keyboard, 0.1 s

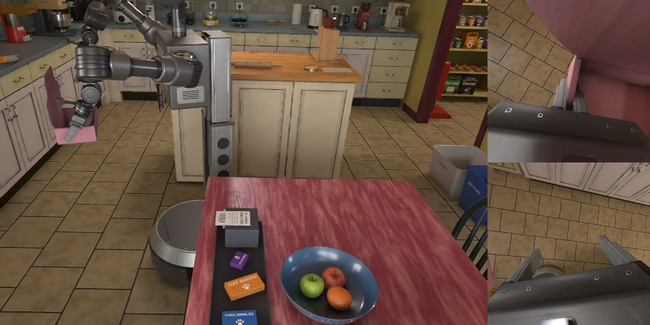R -783 495 1737, -47 88 8, -31 -26 91, 110. L -664 623 1296, -52 84 -15, -30 -1 96, 9. Base. Camera 832, 1 48 88, 100 -3 0

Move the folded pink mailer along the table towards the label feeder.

L> x9 B 29 1 3.7
